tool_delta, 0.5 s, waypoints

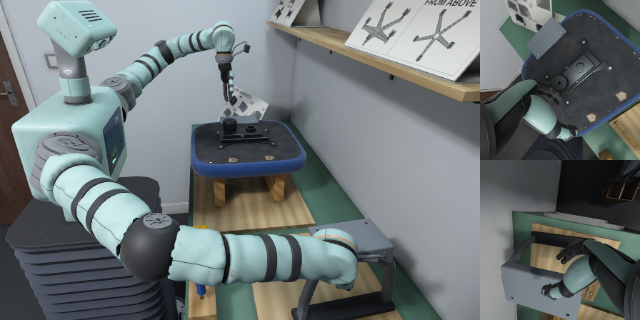R 248 514 469, 52 24 82, -8 97 -24, 52, tips 13 8 105, 20 73 105, 6 74 105. L -34 314 1063, 15 74 -66, 16 -68 -72, 52, tips 12 -7 104, 18 -72 105, 3 -71 105. Base. Camera 767, 0 48 88, 100 0 0

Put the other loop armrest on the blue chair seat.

R499499549500500499505t500496499i500502500m501501500 L500500500500500500499t500500500i500500500 B500500500
